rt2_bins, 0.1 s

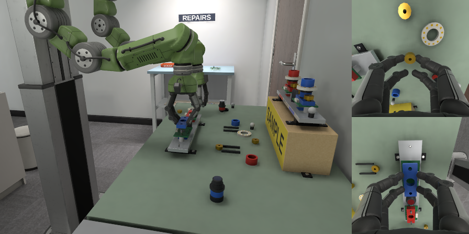R 504 -183 98, 1 0 -100, -100 -1 -1, 25, tips 19 -20 146, 18 21 146, -18 20 146, -18 -21 146. L 519 156 54, 12 -3 -99, 26 97 0, 19, tips 19 17 147, 18 -19 146, -18 -11 144, -18 11 144. Base. Camera 647 -929 366, -21 92 -33, 98 21 -2

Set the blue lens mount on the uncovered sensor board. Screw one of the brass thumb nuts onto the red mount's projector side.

0 128 128 127 128 129 128 234 128 128 128 128 128 128 128 128 128 128 128 128 128 128 128 128 128 128 246 128 128 128 128 128 128 128 127 129 128 128 128 128 128 128
